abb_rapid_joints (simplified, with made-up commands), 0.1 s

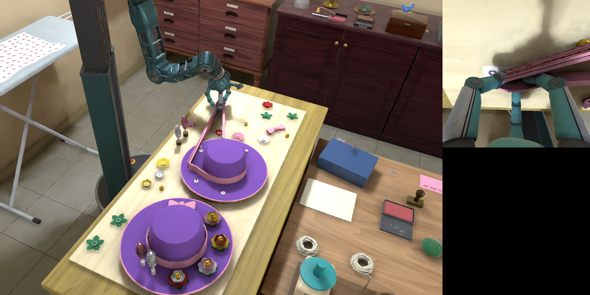R joints 36 6 119 38 -104 128, 386 -140 26, 0 0 -100, -84 -54 0, 30, tips 0 -23 153, 20 11 152, -20 12 152. Torso joints 717. Base. Camera 211 -1465 1001, 11 73 -68, 99 -10 5
MoveAbsJ [36.1,5.9,119.1,38.4,-104.5,128.2], v10, fine, tool0;
g_MoveTo 29.7;
Set_thumb [0.0,-23.4,152.8];
Set_index [19.9,11.5,152.1];
Set_middle [-20.0,11.5,152.2];
Set_torso [716.5];
Set_base [0.0,0.0,0.0];

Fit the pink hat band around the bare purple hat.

MoveAbsJ [36.1,5.9,119.3,38.4,-104.5,128.2], v10, fine, tool0;
g_MoveTo 28.6;
Set_thumb [0.0,-20.4,152.3];
Set_index [18.1,10.4,152.1];
Set_middle [-18.2,10.4,152.2];
